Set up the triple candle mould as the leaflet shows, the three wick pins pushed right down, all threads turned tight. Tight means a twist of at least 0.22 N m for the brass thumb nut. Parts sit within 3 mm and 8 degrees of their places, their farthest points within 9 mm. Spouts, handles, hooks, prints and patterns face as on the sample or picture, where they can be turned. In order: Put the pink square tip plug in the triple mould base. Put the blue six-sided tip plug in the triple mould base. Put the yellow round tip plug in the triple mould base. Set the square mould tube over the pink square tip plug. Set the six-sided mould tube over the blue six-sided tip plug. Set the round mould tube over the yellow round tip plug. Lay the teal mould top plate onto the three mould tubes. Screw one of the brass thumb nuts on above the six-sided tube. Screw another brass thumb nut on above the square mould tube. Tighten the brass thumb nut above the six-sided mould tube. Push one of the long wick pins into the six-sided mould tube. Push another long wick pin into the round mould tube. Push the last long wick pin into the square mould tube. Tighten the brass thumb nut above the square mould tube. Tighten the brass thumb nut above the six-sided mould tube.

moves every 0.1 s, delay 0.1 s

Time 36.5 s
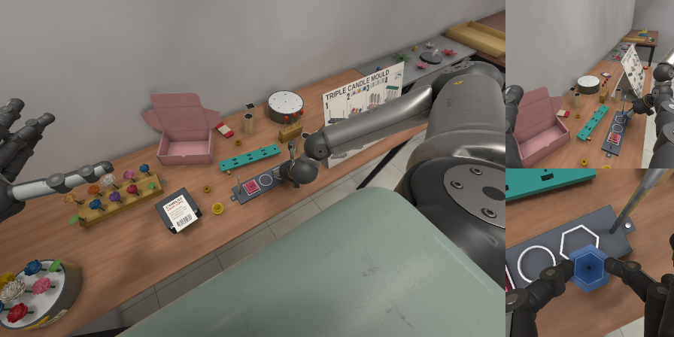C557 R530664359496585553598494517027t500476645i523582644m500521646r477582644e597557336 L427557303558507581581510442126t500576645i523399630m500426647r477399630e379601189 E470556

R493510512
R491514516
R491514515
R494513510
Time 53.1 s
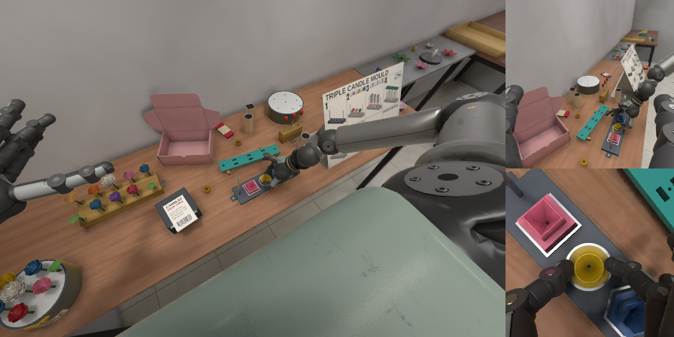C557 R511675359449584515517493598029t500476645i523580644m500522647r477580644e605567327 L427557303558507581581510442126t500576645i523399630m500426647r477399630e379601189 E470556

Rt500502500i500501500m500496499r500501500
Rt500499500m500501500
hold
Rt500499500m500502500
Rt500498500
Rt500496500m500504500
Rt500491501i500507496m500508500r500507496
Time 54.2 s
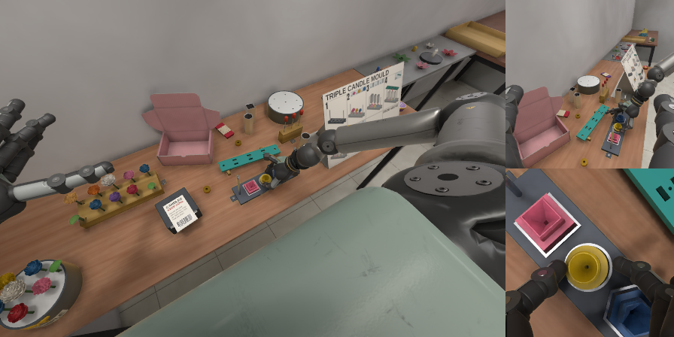C557 R511675358449585515517493598049t500465645i523593637m500531647r477593637e605567327 L427557303558507581581510442126t500576645i523399630m500426647r477399630e379601189 E470556

R500498499t500503500i500507494r500507494
R501491498i500505495r500505495
R502482496i500503497r500503497
R506476489
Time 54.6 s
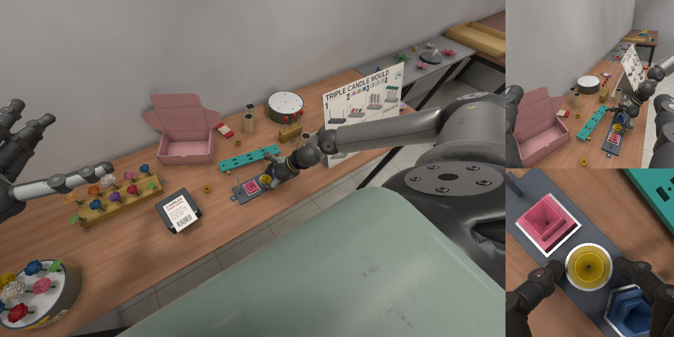C557 R512673358449585515517493598048t500465645i523601630m500531647r477601630e606565326 L427557303558507581581510442126t500576645i523399630m500426647r477399630e379601188 E470556

R510474482i500501500r500501500
R510478482
R507484486
R504492492
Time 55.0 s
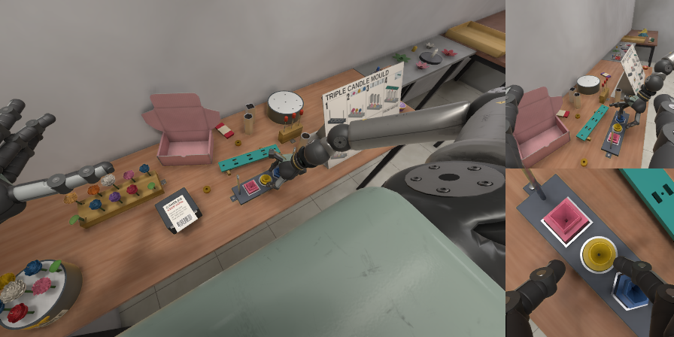C557 R515663352449585515517492598048t500466645i523603629m500531647r477603629e612558322 L427557303558507581581510442126t500576645i523399630m500426647r477399630e379601189 E470556

hold
hold
Ri500500499r500500499
R500497499t500499500m500501500
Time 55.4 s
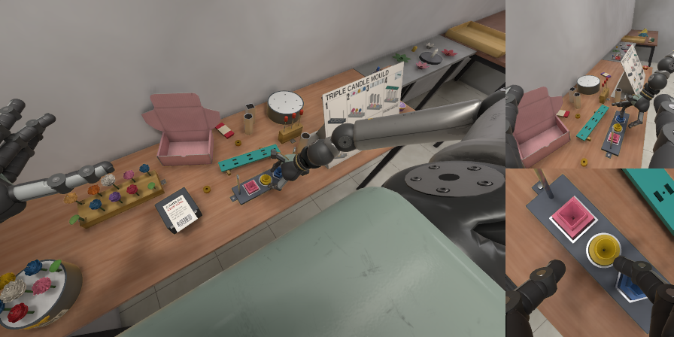C557 R516662351449585515517493598047t500466645i523602630m500531647r477602630e613558321 L427557303558507581581510442126t500576645i523399630m500426647r477399630e379601189 E470556

R500488498t500498500i500501499m500503500r500501499
R500477499i500504496r500504496
R500464499i500504496r500504496
R499453502500501500500
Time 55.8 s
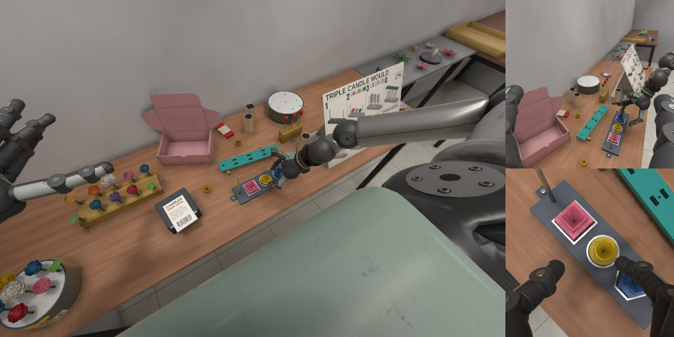C557 R516655351449585515517493598051t500465645i523600631m500534647r477600631e615554319 L427557303558507581581510442126t500576645i523399630m500426647r477399630e379601189 E470556

R497453514500504501500i500502498r500502498
R494459528501508502500
R491471540501512502500
R489482549502515503500
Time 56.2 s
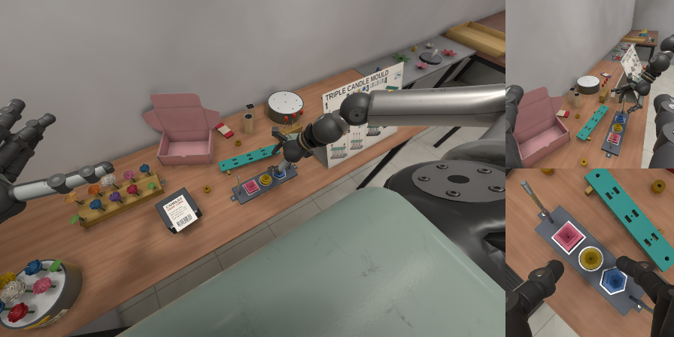C557 R514637360449583521526492596052t500465645i523599632m500534647r477599632e615550319 L427557303558507581581510442126t500576645i523399630m500426647r477399630e379601189 E470556

R487492552502516503500
R488496551502515503500
R491499537502511503500e486516513
R494499524502508502500e492518506
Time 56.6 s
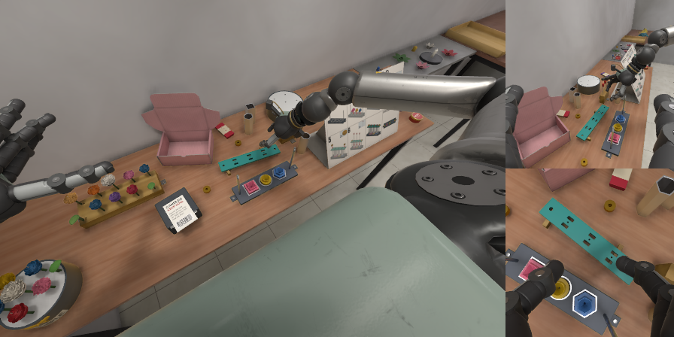C557 R509634382451581533546492588052t500465645i523599632m500534647r477599632e609556326 L427557303558507581581509442126t500576645i523399630m500426647r477399630e379601188 E470556

R497499517502506501500e491521504
R497498517502506501500e492521503
R496499517501506501500e491519504
R494500524501507501500e488521506
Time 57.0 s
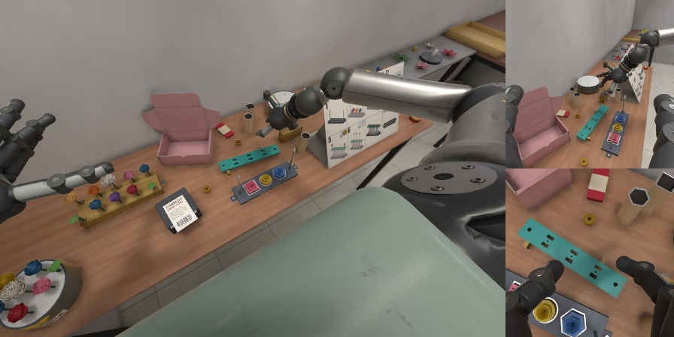C557 R507634390453579539555491583052t500465645i523599632m500534647r477599632e606564327 L427557303558507581581510442126t500576645i523399630m500426647r477399630e379601189 E470556

R491499538502511502500e478527511
R489499548502515503500e471530514
R487499553503517504500e466528516
R487499552503516503500e463525516
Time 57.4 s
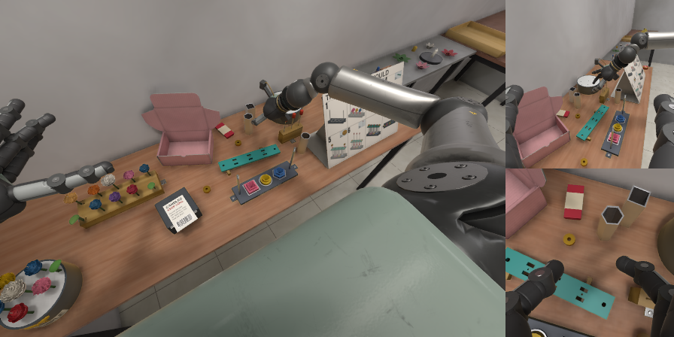C557 R503634408458577549569492572052t500465645i523599632m500534647r477599632e595576332 L427557303558507581581510442126t500576645i523399630m500426647r477399630e379601189 E470556

R487498552503516503500e457528514
R488499553503517503500e451532510
R488503553503517503500e447531508
R489511548503515503500e448527505
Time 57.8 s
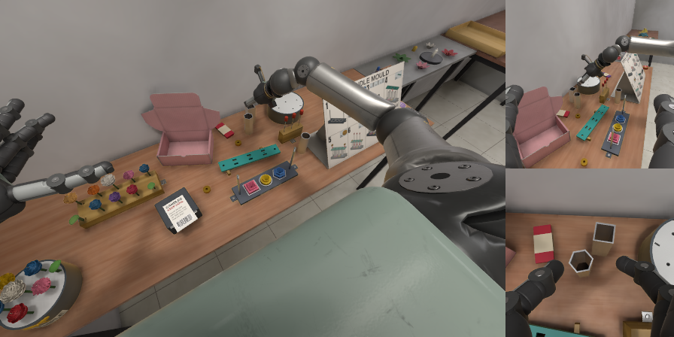C557 R498634432468573560585494553052t500465645i523599632m500534647r477599632e575588337 L427557303558507581581510442126t500576645i523399630m500426647r477399630e379601188 E470556

R491523538503512502500e455522501
R494530525502508501500e468514500
R498526511502504500500
R501518502
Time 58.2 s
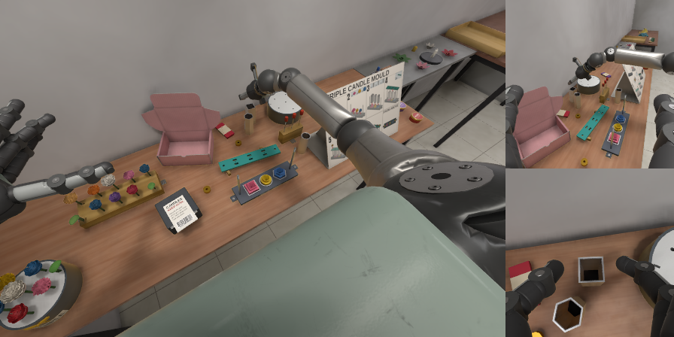C557 R495645446475571565592495540052t500465645i523599632m500534647r477599632e561595337 L427557303558507581581509442126t500576645i523399630m500426647r477399630e379601188 E470556

R502508499
hold
hold
hold
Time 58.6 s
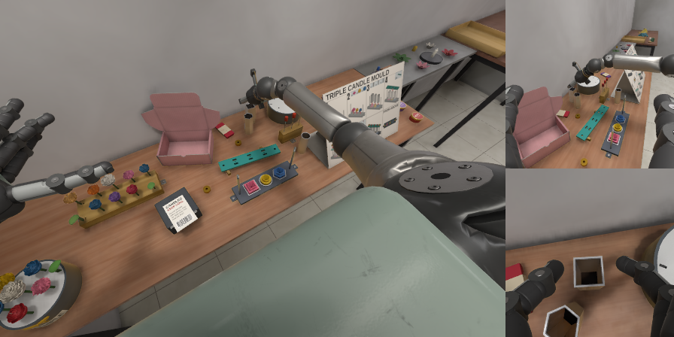C557 R495648446476571567592495539052t500465645i523599632m500534647r477599632e561595337 L427557303558507581581510442126t500576645i523399630m500426647r477399630e379601188 E470556

hold
R499507500
R499515501
R499520501
R500519500
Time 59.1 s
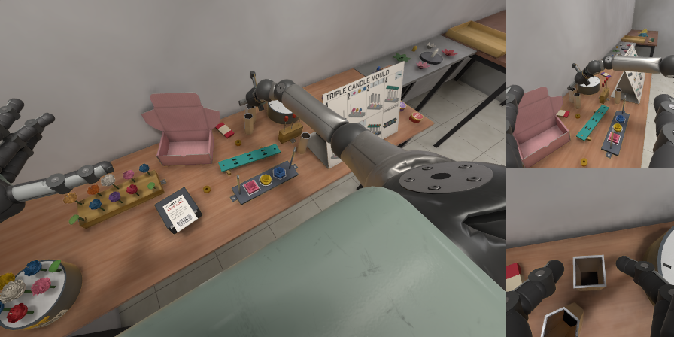C557 R494653447476571567592495539052t500465645i523599632m500534647r477599632e559596337 L427557303558507581581510442126t500576645i523399630m500426647r477399630e379601188 E470556

R500518499
R500514499
R500508499
hold
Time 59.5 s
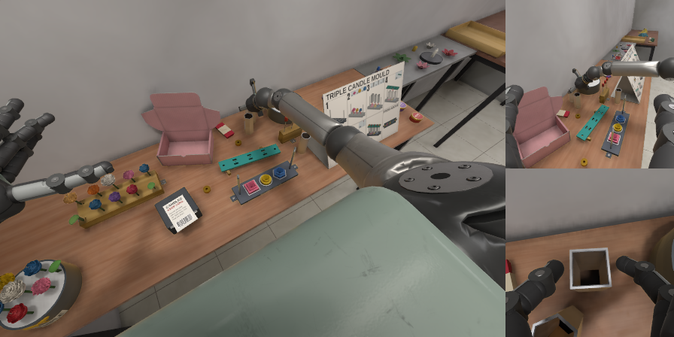C557 R494660447475571566592495539052t500465645i523599632m500534647r477599632e556598336 L427557303558507581581510442126t500576645i523399630m500426647r477399630e379601188 E470556

R501499499
hold
Rt500502500m500498500
Rt500505500m500494500
hold
Rt500505500m500494500
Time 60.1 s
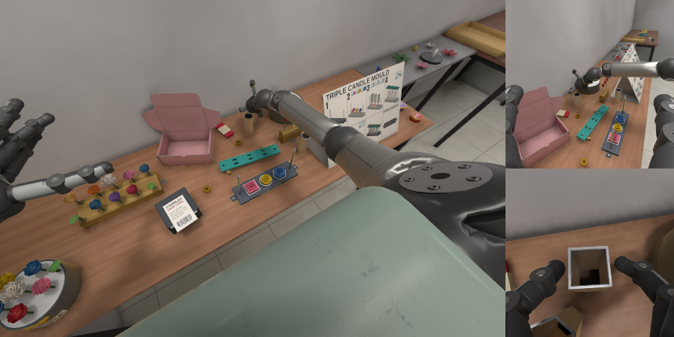C557 R494661447476570567592495539045t500468645i523599632m500530647r477599632e556598336 L427557303558507581581510442126t500576645i523399630m500426647r477399630e379601188 E470556

Rt500506500m500494500
Rt500506500m500494500
Rt500506500m500494500
Rt500503499m500495498
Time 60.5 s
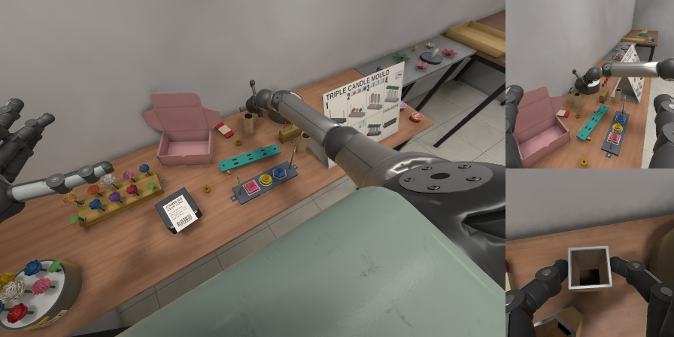C557 R494661447476570567592495539036t500472646i523599632m500526648r477599632e556598336 L427557303558507581581510442126t500576645i523399630m500426647r477399630e379601188 E470556

Rt500509497i500501499m500486495r500501499
Rt500514495i500498502m500477491r500498502
Rt500517494i500495504m500475490r500495504
Ri500494505m500475491r500494505
Ri500494504r500494504
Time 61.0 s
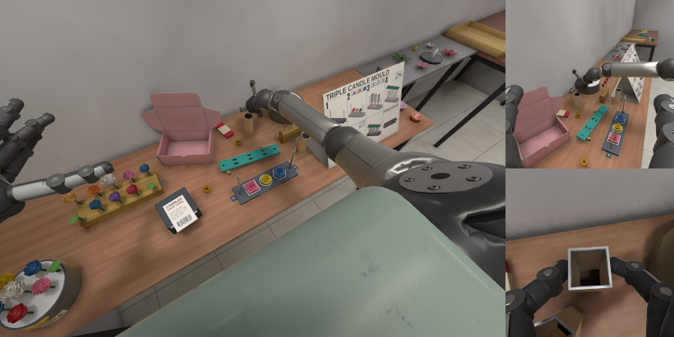C557 R494661447476571567592495539033t500474645i523595636m500524646r477595636e556598336 L427557303558507581581510442126t500576645i523399630m500426647r477399630e379601188 E470556

Ri500495504r500495504
hold
hold
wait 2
R500498498
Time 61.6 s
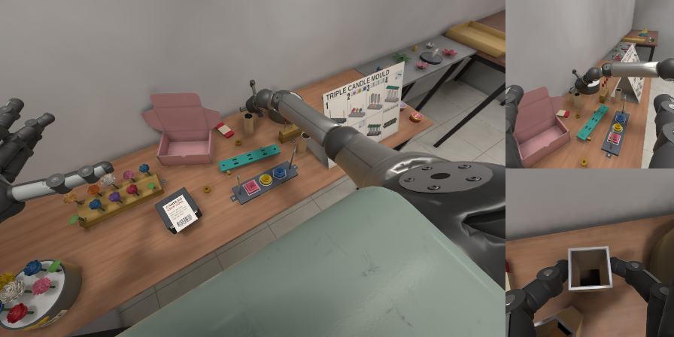C557 R494661447476570567592495539033t500474645i523589640m500524646r477589640e556598336 L427557303558507581581510442126t500576645i523399630m500426647r477399630e379601188 E470556

Ri500499501r500499501
hold
hold
R501489499
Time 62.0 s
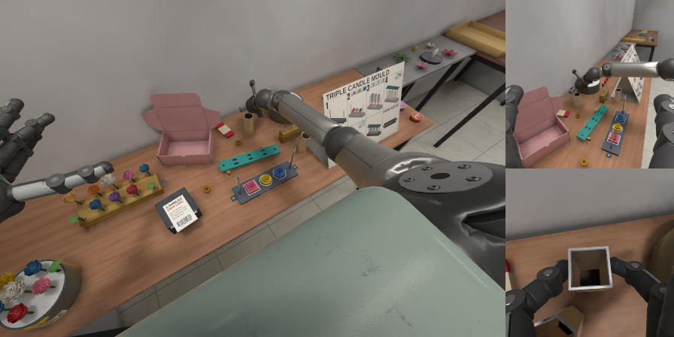C557 R494661447476570567592495539033t500474645i523588641m500524646r477588641e556598336 L427557303558507581581510442126t500576645i523399630m500426647r477399630e379601188 E470556

R501477499
R501463499e508489506
R500455498500499500500e509487507
R501447495500498500500e510487507
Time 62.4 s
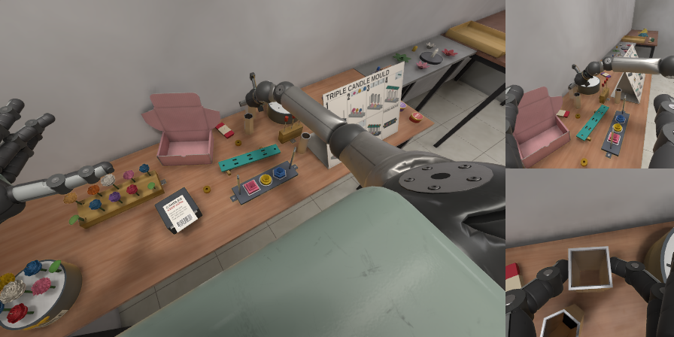C557 R494647447475570567592494540033t500474645i523587641m500524646r477587641e561595337 L427557303558507581581510442126t500576645i523399630m500426647r477399630e379601188 E470556

R500448490499496500500e508494502
R501455481500491500500e511500497
R502463470500485500500
R503475464500482500500
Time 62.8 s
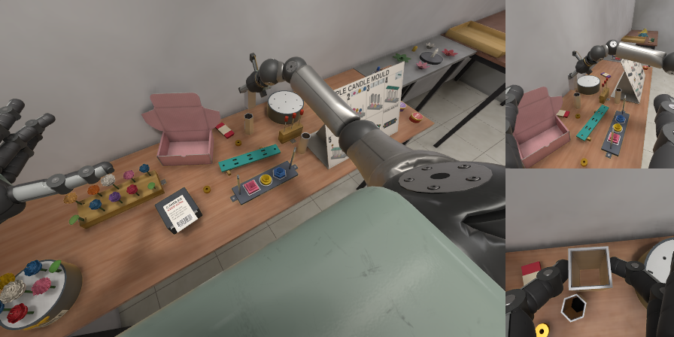C557 R494628439467570563586494551033t500474645i523587641m500524646r477587641e568594336 L427557303558507581581509442126t500576645i523399630m500426647r477399630e379601188 E470556

R503484463500482500500
R502493463499481500500
R502497463499481500500
R501499462499481500500
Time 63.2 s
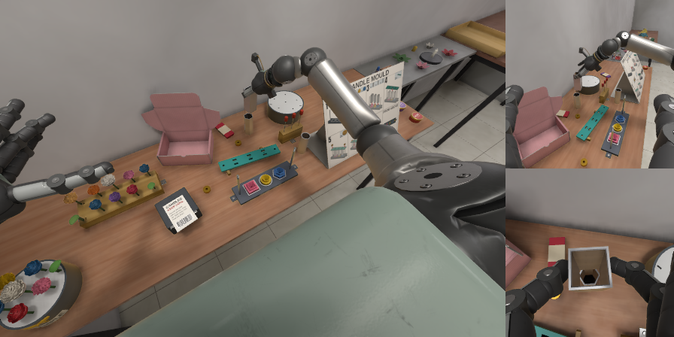C557 R495624424452570552569494572033t500474645i523587641m500524646r477587641e577594332 L427557303558507581581510442126t500576645i523399630m500426647r477399630e379601188 E470556

R501500462499481500500
R502499462500481501500
R502499463500481501500e519494493
R501500463500481500500e519489496
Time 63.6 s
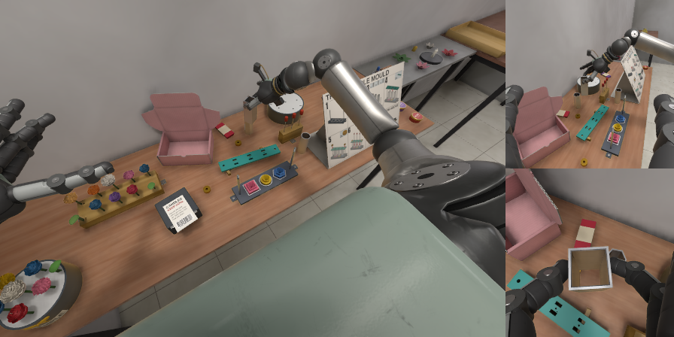C557 R495624407439570537547494588033t500474645i523587641m500524646r477587641e586593328 L427557303558507581581510442126t500576645i523399630m500426647r477399630e379601188 E470556

R501500463499481500500e516490496
R501500462499481500500
R502499464500481500500
R501500463500481500500
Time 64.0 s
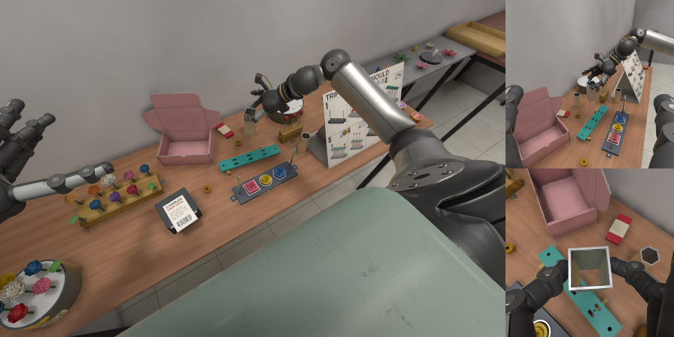C557 R495624391431571518520495598033t500474645i523587641m500524646r477587641e593589326 L427557303558507581581510442126t500576645i523399630m500426647r477399630e379601188 E470556

R501499464500481500500e511489499
R501499463500481500500e514481501
R501499463500482500500e512481502
R501500463500482500500e509483503
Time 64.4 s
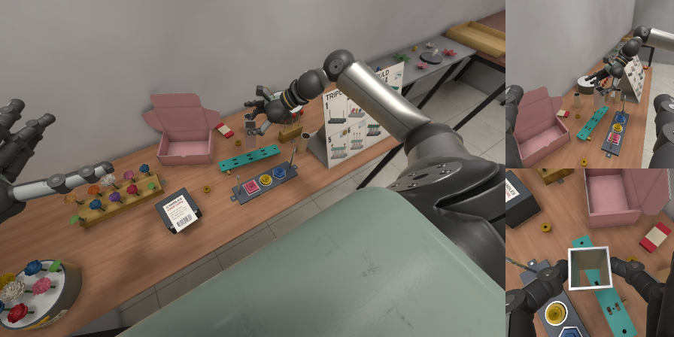C557 R496624375429571499493494600033t500474645i523587641m500524646r477587641e598583325 L427557303558507581581510442126t500576645i523399630m500426647r477399630e379601188 E470556

R501501463499481500500e505486504
R501503464499481500500e502490504
R500507465500482500500e501491504
R500515464500482500500e498498503
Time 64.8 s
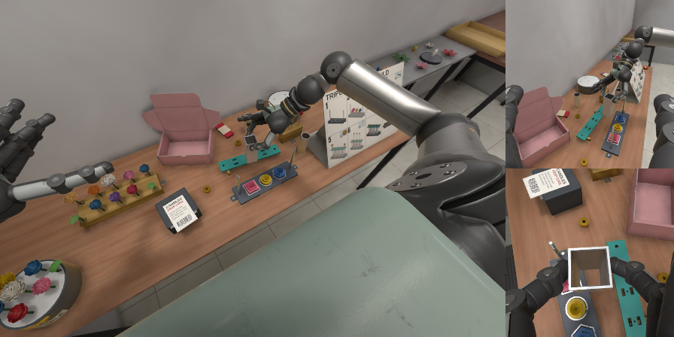C557 R496626360432571479466495594033t500474645i523587641m500524646r477587641e601577327 L427557303558507581581510442126t500576645i523399630m500426647r477399630e379601189 E470556

R501523467500483500500
R500534478500489500500
R500541490500495500500
R500536496
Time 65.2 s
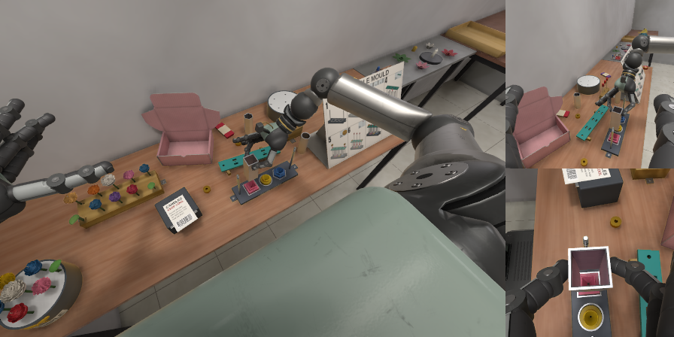C557 R496640350437570468450495587033t500474645i523587641m500524646r477587641e598582326 L427557303558507581581510442126t500576645i523399630m500426647r477399630e379601189 E470556

R501524499
R501512499
hold
hold
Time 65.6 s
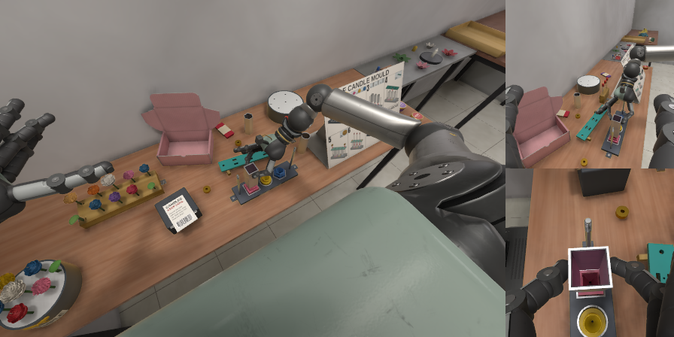C557 R496647350437570468450495587033t500474645i523587641m500524646r477587641e597584326 L427557303558507581581510442126t500576645i523399630m500426647r477399630e379601189 E470556

hold
R501505500t500519493i500502499m500470488r500502499
R501510501499500500500t500529487m500457477
R500511500t500531486m500455474
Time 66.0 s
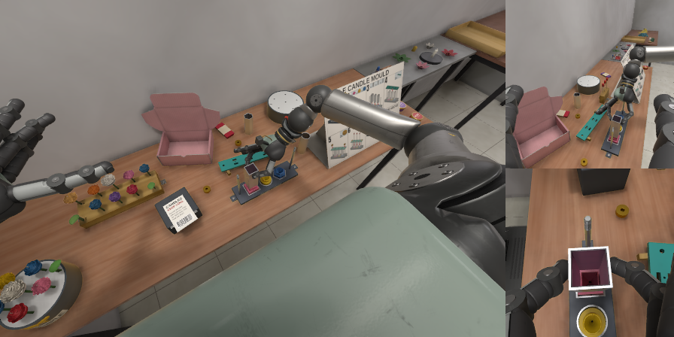C557 R496649350437570467450495587032t500474644i523588641m500524646r477588641e597585326 L427557303558507581581510442126t500576645i523399630m500426647r477399630e379601189 E470556

R500508500t500531486m500455474
R501508499
R501507499m500454474
R500507499
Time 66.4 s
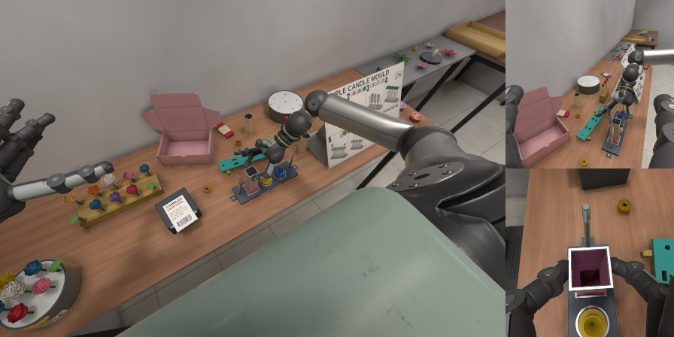C557 R496652350437570467450496587032t500475644i523589640m500524646r477589640e596587325 L427557303558507581581510442126t500576645i523399630m500426647r477399630e379601189 E470556

R500509499
R500510499
R501509499
R501508499
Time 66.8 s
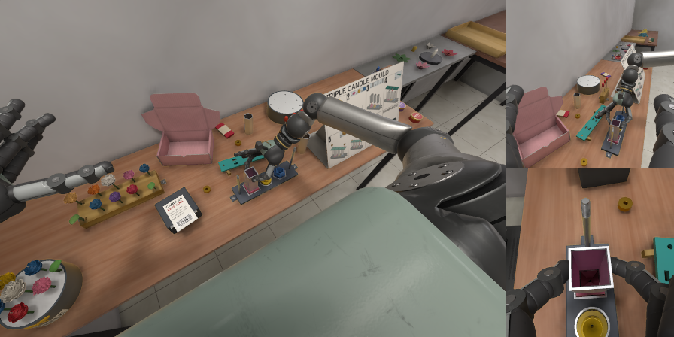C557 R496654351436570467450495587031t500475644i523589640m500524646r477589640e595588326 L427557303558507581581510442126t500576645i523399630m500426647r477399630e379601189 E470556

hold
hold
R501504499
R501501499
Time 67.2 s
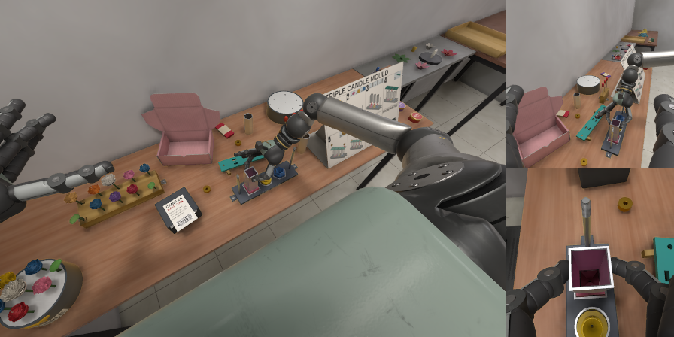C557 R496654351436570467450495587031t500475644i523589640m500524646r477589640e595588326 L427557303558507581581510442126t500576645i523399630m500426647r477399630e379601189 E470556

R501500499
hold
hold
R501501499t500524491m500463483
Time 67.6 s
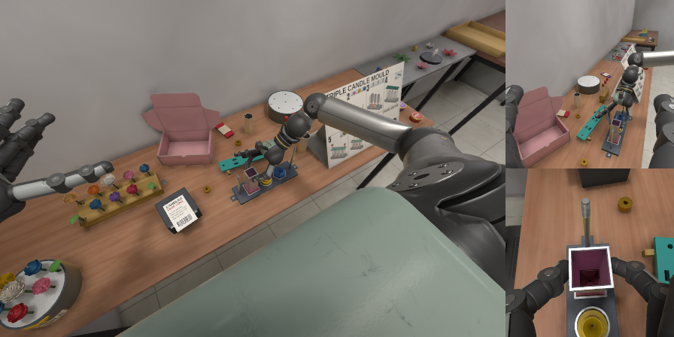C557 R496654350437570467450496587031t500475644i523589640m500524646r477589640e595588325 L427557303558507581581510442126t500576645i523399630m500426647r477399630e379601189 E470556

Rt500508498m500486496
Rt500499500m500500501
Rm500501500
hold
Rt500499500
Rt500497500m500502500
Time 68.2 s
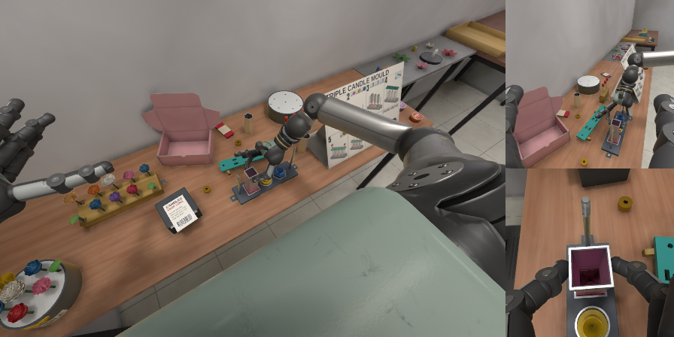C557 R496655350437570467450496587037t500472644i523589640m500527647r477589640e595588325 L427557303558507581581510442126t500576645i523399630m500426647r477399630e379601189 E470556

Rt500493500i500504497m500507500r500504497
Rt500490500i500507495m500509499r500507495
Rt500494501i500507495m500506500r500507495
Ri500508494r500508494
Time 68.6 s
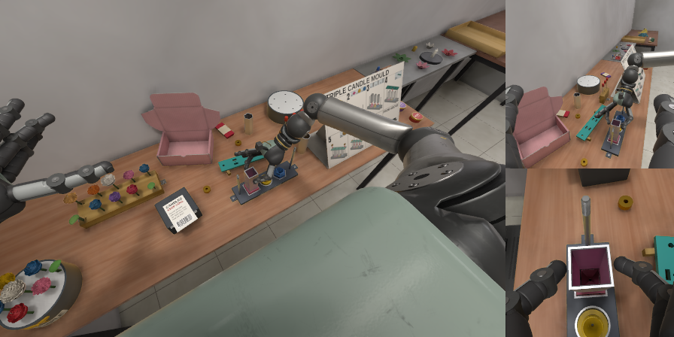C557 R496655350437570467450496587051t500465644i523594636m500534646r477594636e595588325 L427557303558507581581510442126t500576645i523399630m500426647r477399630e379601189 E470556

hold
R500497499i500504496r500504496
R500489499i500504496r500504496
R500480499
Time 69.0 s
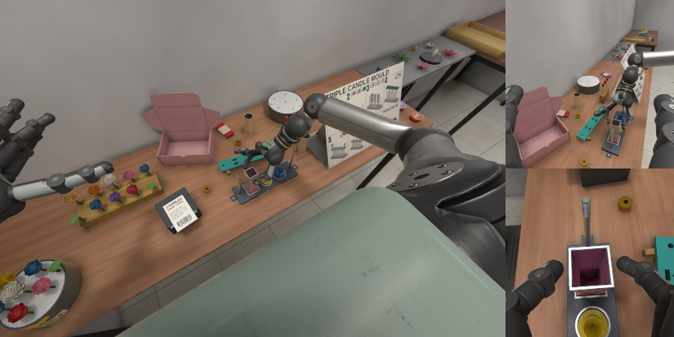C557 R496653350437570467450496587053t500464645i523598634m500535647r477598634e596587325 L427557303558507581581510442126t500576645i523399630m500426647r477399630e379601189 E470556

R500476499i500505496r500505496
R501478499
R501487499i500503498r500503498
R500495499i500503497r500503497
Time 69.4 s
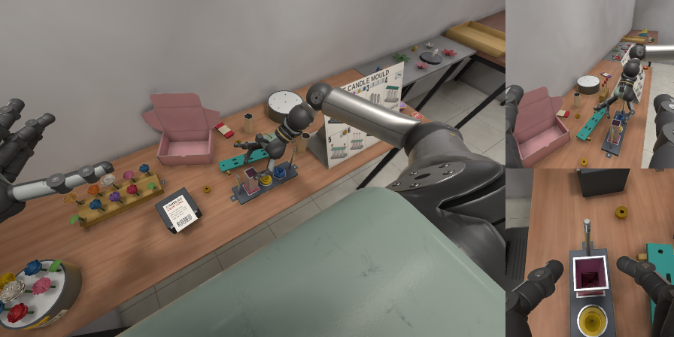C557 R496645351437570467450496587053t500464645i523601631m500535647r477601631e597584326 L427557303558507581581510442126t500576645i523399630m500426647r477399630e379601189 E470556

hold
hold
hold
hold
R501492499
